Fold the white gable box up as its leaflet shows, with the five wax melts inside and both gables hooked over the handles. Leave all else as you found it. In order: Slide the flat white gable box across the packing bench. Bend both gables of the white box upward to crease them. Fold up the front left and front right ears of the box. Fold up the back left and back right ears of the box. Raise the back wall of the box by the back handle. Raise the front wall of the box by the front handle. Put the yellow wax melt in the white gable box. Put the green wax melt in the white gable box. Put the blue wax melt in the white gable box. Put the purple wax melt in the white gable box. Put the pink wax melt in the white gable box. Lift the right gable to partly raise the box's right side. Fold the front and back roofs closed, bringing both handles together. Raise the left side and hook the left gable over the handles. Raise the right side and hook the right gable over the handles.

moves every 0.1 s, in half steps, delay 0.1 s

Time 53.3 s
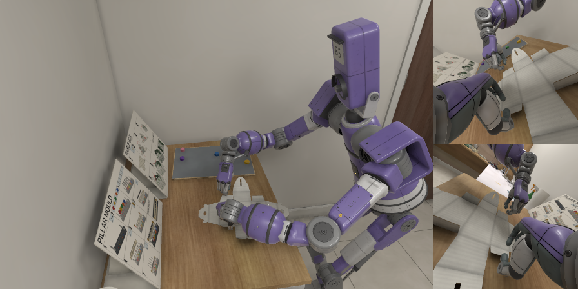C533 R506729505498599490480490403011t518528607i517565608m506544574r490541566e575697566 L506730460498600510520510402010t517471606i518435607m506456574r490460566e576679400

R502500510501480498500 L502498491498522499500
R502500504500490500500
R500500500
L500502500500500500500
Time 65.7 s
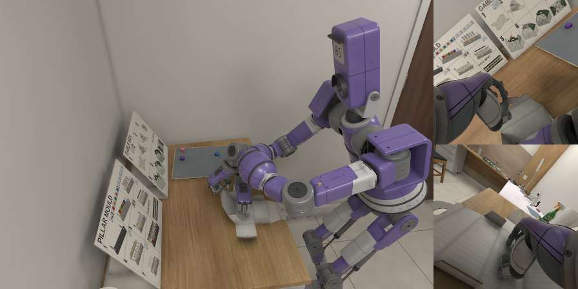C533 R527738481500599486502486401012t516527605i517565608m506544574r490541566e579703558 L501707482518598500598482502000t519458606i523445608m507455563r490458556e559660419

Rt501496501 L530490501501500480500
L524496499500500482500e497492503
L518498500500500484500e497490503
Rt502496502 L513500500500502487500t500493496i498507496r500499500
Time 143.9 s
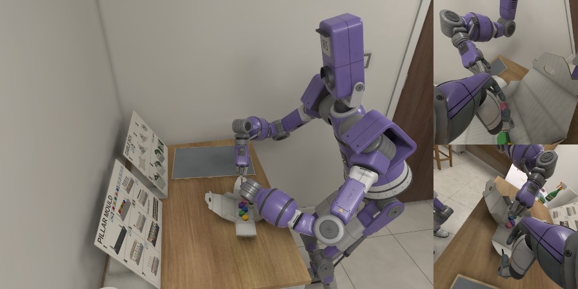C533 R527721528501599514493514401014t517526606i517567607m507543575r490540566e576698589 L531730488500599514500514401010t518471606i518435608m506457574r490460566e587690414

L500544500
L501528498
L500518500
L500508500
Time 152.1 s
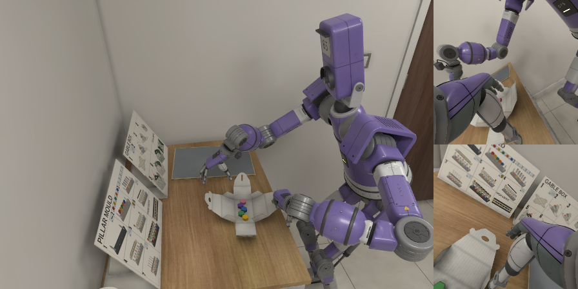C533 R496704497510599500401510500096t515489623i521602625m504605625r488604622e552687554 L558706453495597525520526406071t515512623i515394623m506457574r490460566e626663382

Ri500504499
hold
hold
hold
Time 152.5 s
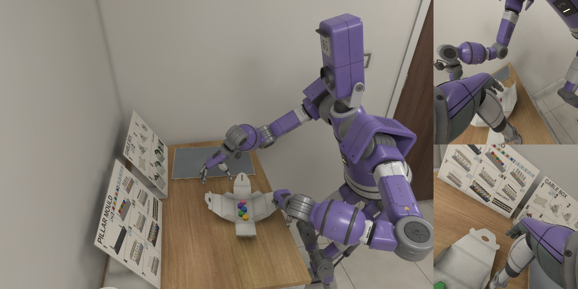C533 R496704497510599500401510500096t515488623i521605625m504606625r487607622e552687554 L558706453495597525520526406071t515512623i515394623m506457574r490460566e626663382

hold
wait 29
R480510468500500490500t500502501i500497501m500498500r500497500e478466480 L537516512
R460518439501500480500t500505501i500495501m500497500e460436454 L571532524
R467518432501500480500t500507502i500496501m501500500r500495500e468442441 L563542536
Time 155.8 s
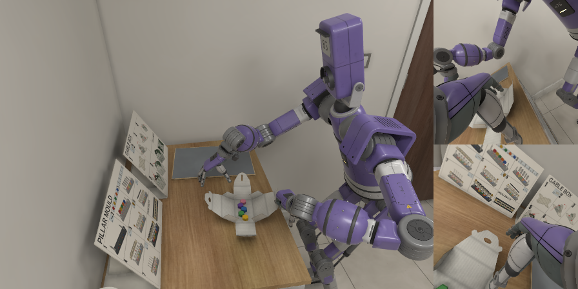C533 R493706492516599500401516500096t515489623i521604625m504605625r487605622e550684552 L563708455495597525520526406071t515512623i515394623m506457574r490460566e628661382

R490522446500500484500t500512502i500495501m500499500r500494500 L533546542
R502534463499500489500t500503500i500497500m500495500r500497500 L511552534
R511544480498500493500t500503500i500495500m500495500r500496500 L496554520
R515536491498500493500t500500499i500496500m500495500r500496500 L485542509
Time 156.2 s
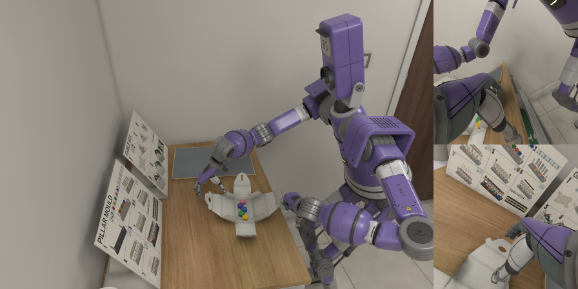C533 R491712482527596501404527500087t515498625i521598626m504601625r487600622e547677541 L569719462495597525520526406071t515512623i515394623m506457574r490460566e631663382

R515520497499500492500t500503500i500496500m500495500 L479524504
R517498501500500490500t500503500i500496500m500495500r500496500 L474504500
R520480501500500487500t500504500i500496500m500495500r500496500e492484504 L472488500
R524468499500500484500m500495500r500496500e485472506 L472476500
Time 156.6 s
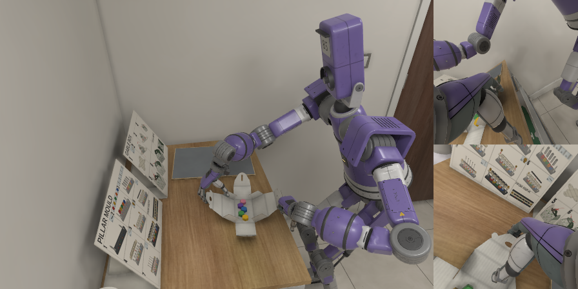C533 R496714482533594500406533500078t515500625i521593626m504595625r488595622e548679540 L564723463495597526520526406071t515512623i515394623m506457574r490460566e629671385

R527464501500500484500t500505500i500498500m500499500e484470507 L470474502
R532462502500500482500t500501500i500499500m500498500e484470507 L464474499
R536464501499500479500t500499500e485470506 L459474500
R540468499500500477500e487472503 L456476500
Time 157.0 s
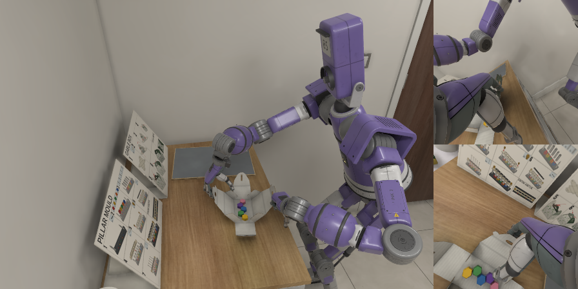C533 R504705482547588500412547500072t515504625i521591626m504591625r488592622e544671542 L556716463495597525520526406071t515512623i515394624m506457574r490460566e622674387

R541470500500500477500t500499500e489474504 L453478501
R543474501500500477500e491480508 L453482501
R543480501501500480500e492484509 L453486501
R541488500501500483500e494488511 L458492502
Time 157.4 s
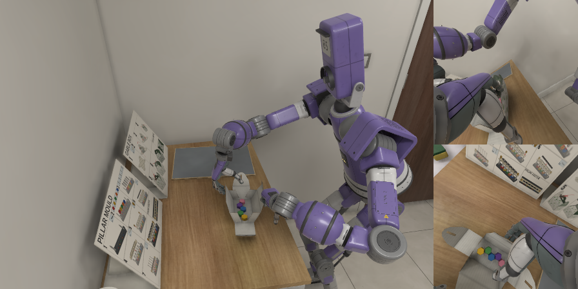C533 R513700482560580500420560500073t515503625i521591626m504591625r488592622e542667544 L546712463495597526520526406071t515512623i515394624m506457574r490460566e613678390

R540492499500500484500e496490512 L460494501
R538496500499500489500e496494515 L463498501
R534498499499500494500e496494517 L466500501
R531502500e497496516 L472504500
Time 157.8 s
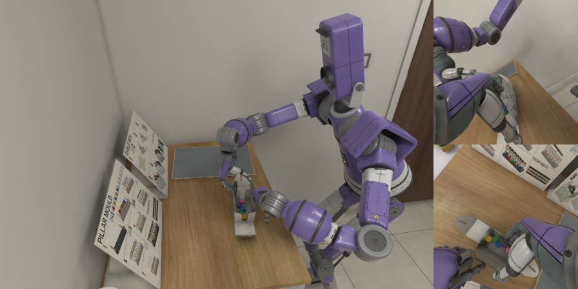C533 R521698482566575500425566500073t515503625i521591626m504591625r488592622e541665546 L539712463495597526520526406071t515512623i515394623m506457574r490460566e608680393

R528506500500498497500e499498514 L474506500t500501500
R524508499e500500513 L477510500i500501500
R518510500m500499500e500500510 L480512499i500502500
R510508500 L487508500i500503501
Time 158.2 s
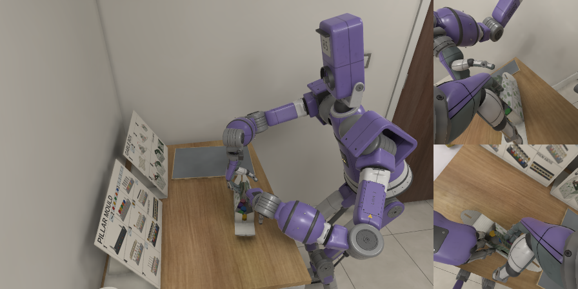C533 R526699482567575501425567499073t515503625i521591626m504592625r488592622e541665549 L534713463495596526520526406073t515513623i516393623m506457574r490460566e604682396

Li500505501
R503502500m500498500 Li500507502
Li499508502
L501504498i499510503
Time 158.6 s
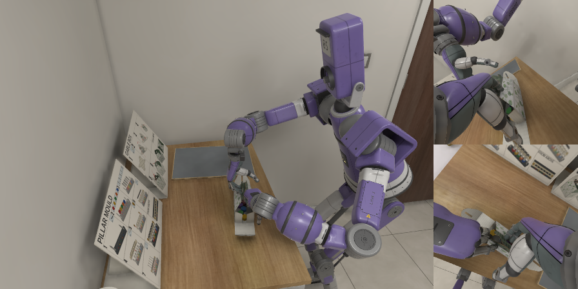C533 R527700482567574501426567499073t515503625i521591626m504591625r488592622e541665550 L532713463495596526520527406072t515513623i516394623m506457574r490460566e603682397

Li499511503
Li499513503
Rm500499501 Li500513503
hold
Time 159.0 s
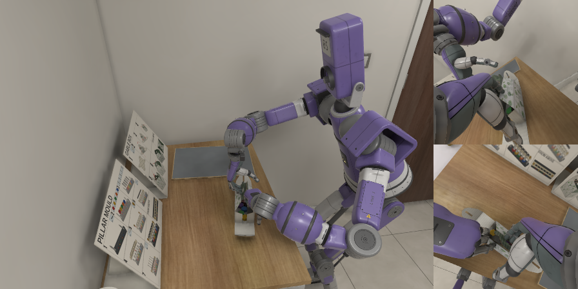C533 R527700482567574501426567499073t515503625i521591626m504590625r488592622e541665550 L533714463495596526520527406068t515513623i516403626m506457574r490460566e603682397

Li499505501
hold
Li499502500
Li499501500
R503502500499500507500r500497500
R506506499499502520500t500505500i500497500m500498499e496488520 Li499500500
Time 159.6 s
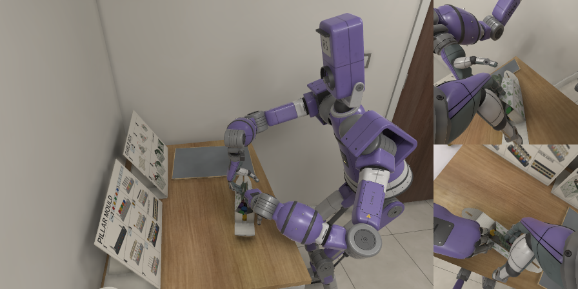C533 R527700482567574501426567499072t515503625i521591626m504590626r488592622e541665550 L533714463495597526520526406066t515512623i516406626m506457574r490460566e603682396

R507510501500502528500t500511500i500494500m500497499r500495500e493478528
R507512501500500531500t500517499i500491500m500495499e493474528
R506512499499500533500t500514499i500491500m500494500r500495500e495482522 Li499499500
R504510501500500531500t501515498i500488499m500491500r500496500e499492514
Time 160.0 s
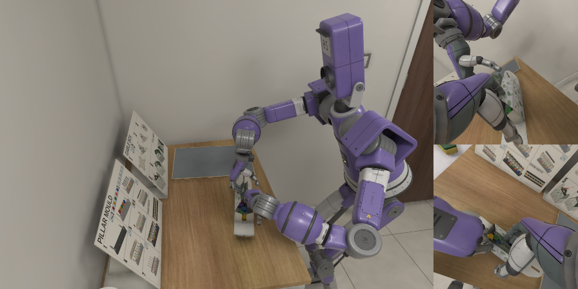C533 R528702482551586500414551500058t515513625i521586625m504587625r488587622e540661555 L533714463495597526520526406066t515512623i516406626m506457574r490460566e603682396

R504512501500500531500t501509499m500492500r500491500e501500508 Li499498499
R504510498500500531500t499492501i500498500m500497501r500496500
R504510498499500533500t499491501i500503500m500498500r500496500 Li499497499
R503510500500500531500i500499500r500498500
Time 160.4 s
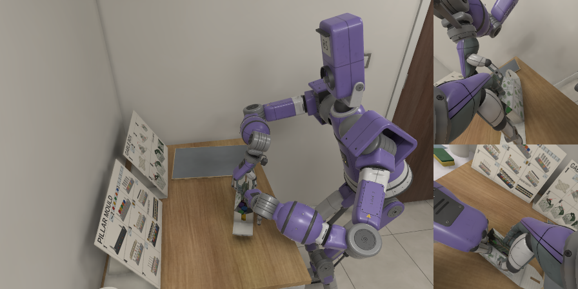C533 R528705482529596500404529500038t516524623i521577625m504578625r488579622e540660557 L533714463495597526520526406067t515512623i516406626m506457574r490460566e603682396

R502512501500500531500t500499500i500500501m500499500r500495500 Li499497499
R500510500500500531500t500505500i500497500m500499500r500495500
R500508500499500530500t500508499i500496500m500499500 Li499499500
R500506500499500527500m500498499r500498500
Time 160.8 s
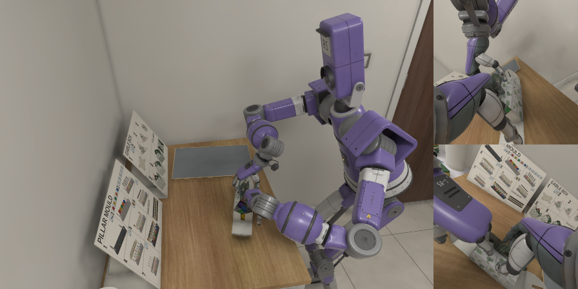C533 R527707482505600500400505500045t515518624i521578626m504577625r488575622e540662557 L533714463495597526520526406068t515512623i515403625m506457574r490460566e603682396

R498506499500500518500t500505500i500496500m500498500r500498500 Li499500500
R496504499501500508500t500503500i500496500m500498500r500498500e498494496
R494502501500500503500t500503500m500498501r500497500
R496504502500500503500t500503500i500496500m500497500r500497500
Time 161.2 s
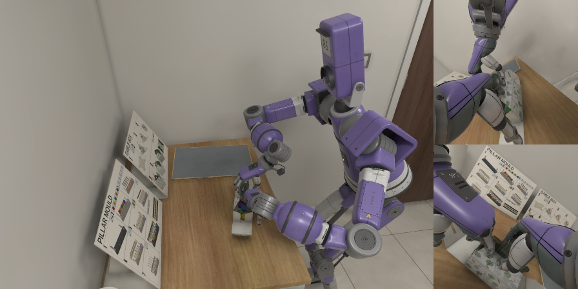C533 R526708482491600500400491500035t515525624i521574625m504575625r488572622e540662556 L533714463495597526520526406068t515512623i515404626m506457574r490460566e603682396

R496506502499500504500t500503500m500497500r500497500 L503500500t500490502i500507501
R499508502501500506500t500503499i500496499m500497499r500497500 L511498496t500484502i500510495
R500510500501500508500t500503499m500497499r500497500 L516498493t500485499i500510492
R500512500501500508500m500497500 L516496490t499490495i500508487
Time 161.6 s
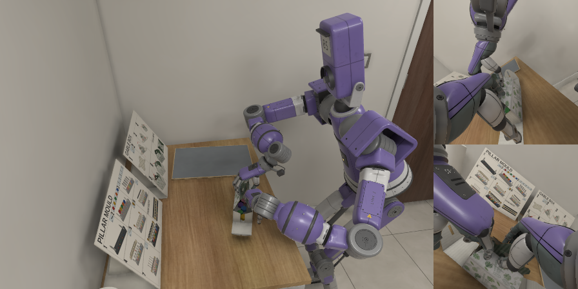C533 R525709482487599500401487500027t515529623i521570625m504572625r488568622e540662556 L534714463495597525520526406051t516500625i515413624m506457574r490460566e605682395

R500512500500500510500t500503500i500498500 L514496489t499491489i501509486
R500512500500500513500 L513496484t501489484i502510490
R502512501500500513500r500499500 L511496483t501490487i502510495
R502512501500500510500t501501500i500497500m500499500 L508496481t501489492i501509499
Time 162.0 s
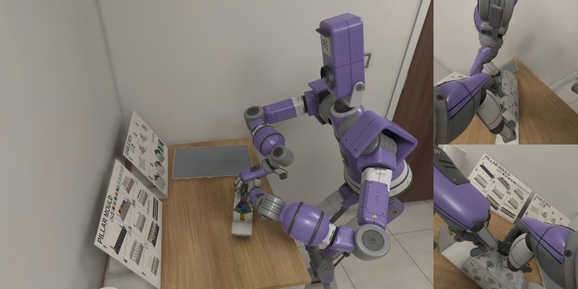C533 R525710482479598500402479500023t515531623i521569625m504569625r488567622e541663555 L537713460495597525520526406033t516488614i516424609m506457574r490460566e607680394

R500512500501500506500r500498500 L506496479t501490497i501505500
R497512500 L502496476t500499499i500502499
R497510500502500501500 L497498475498502499500t500499499i501505498m500500498r500500499
L493500474497504500500i500501500m499500500r500500501
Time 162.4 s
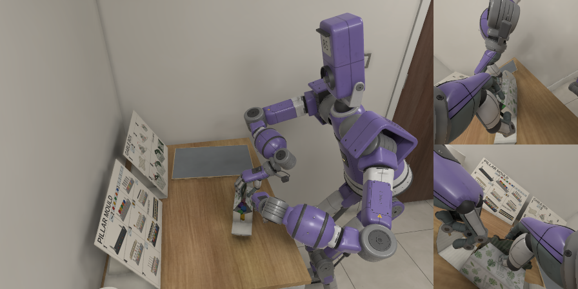C533 R525712482474597500403474500021t515532623i521568625m504568625r488565622e541665555 L539712456495597525520526406018t517477606i517431608m506457574r490460566e610678392

Rt500501500i500497500m500499500 L489502473497506500500t501498500m500500501r500500501
R500506500t500503500m500498500 L484502472497506500500t501496500m500500501
Rt501504499i500496499r500499500 L479506472496508499500t500498500i500502499r500500499
Rt501505499i500495499m500497499 L475508474494510498500t500495499i501506498m500500497r500500497
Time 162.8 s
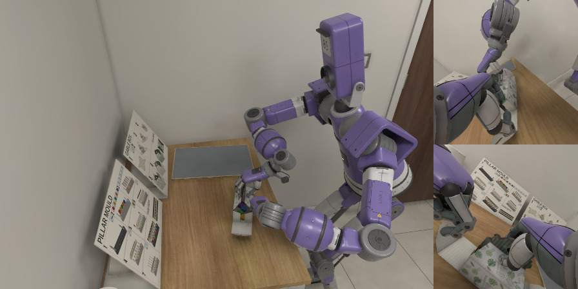C533 R525712482474597500403474499019t515533623i521567625m504567625r488564622e541665555 L536712450495597524517524404017t517476606i517433608m506457574r490460567e608678392

Rt501506499i500494499r500498500 L475512477494512498500t500499500i500501500m500499500r500500499
Rt501507499i500494499 L474514479494510501500i499498501m500500501r500500501
Rt501508498i500494499m500498500 L477516481494508501500
Rt501509497i500493498m500497500r500499500 L480518484496508499500
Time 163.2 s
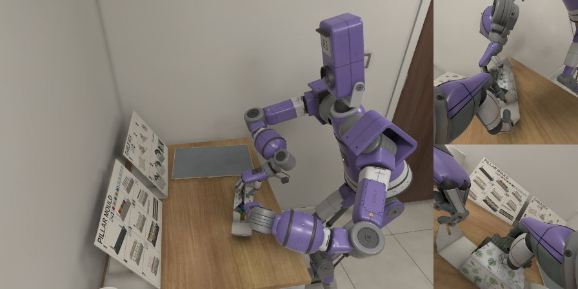C533 R525712482474597500403474499014t515536623i521565625m504565624r488563622e541665555 L531714444498598521509521403013t517474606i518435607m506456574r490460565e601678395

Rt501510497i500492498m500497500r500498500 L483520486496508499500i500499500
Rt501509497i499492498m500497499 L489520488
Rt501508498i499492498r500498500 L493520492497502500500
Rt501507498i499492498m500497500r500498500 L498520493
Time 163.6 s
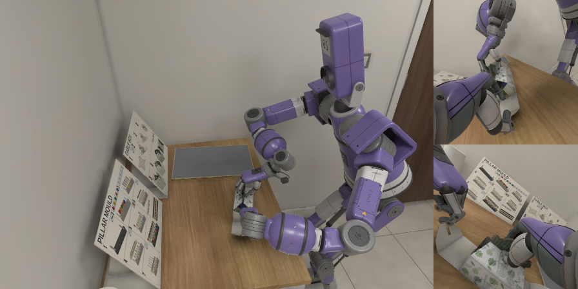C533 R525713482474597500403474500005t516543621i521562625m504562624r488561622e541665555 L527719441499598518504518402015t517474606i517433608m506457574r490460566e597679397

Rm500497500 L498516496e500498497
Rt501507498i500492498m500497500r500498500
Rt501507497m500497499r500498500 L498502499
Rt501508497i500492498m500497499
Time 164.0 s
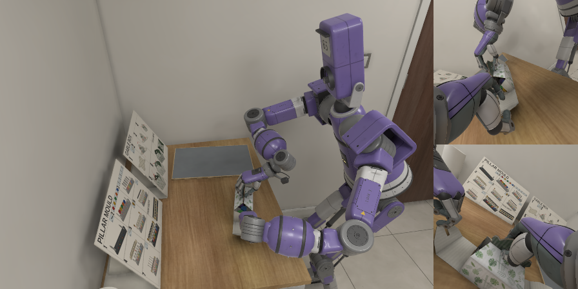C533 R525713482474597500403474499001t516544621i520560624m504560624r488559622e541665555 L527722440499599517504517402015t517474606i517432608m506457574r490460566e597679397

Rm500497499r500498500
Rt501508497
Rt501509497i500493498
Rm500497500
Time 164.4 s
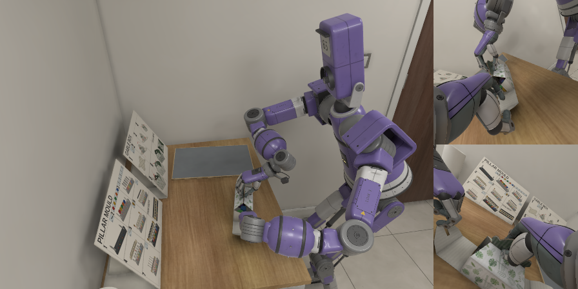C533 R525713482474597500403474499000t516545621i521559625m504558624r488557622e541665555 L527722440499599517504517402015t517474606i517432608m506457574r490460566e596679397

R500502500i500492497r500498499 L494510501
R500504500t501509496m500496499r500496498 L483526505
R500506500t502510496i499491497 L477534510t500495500i500505500
R500504500r500498499 L479530514
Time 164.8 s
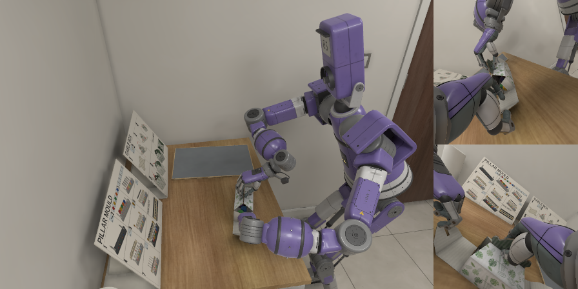C533 R525713482474597500403474499000t516545621i521558625m504558624r488557622e541665555 L525724440499598517504517402015t517474606i517432608m506457574r490460566e595680399

L486518520
L496506527i500504500
L501500524t500499500
L501500511t500498500i500503500
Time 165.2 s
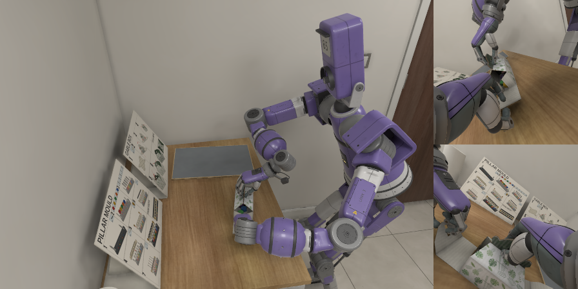C533 R525713482474597500403474499000t515545621i520558625m504558624r487556622e541665555 L522729445500599517504517402007t517469606i518437608m506457574r490460566e592682402

L500500503t500497500
Lt501499499i501503499m500500499r500500499
Lt500499500i500502500m500499500r500500499
Lt500497500i500505500r499500500
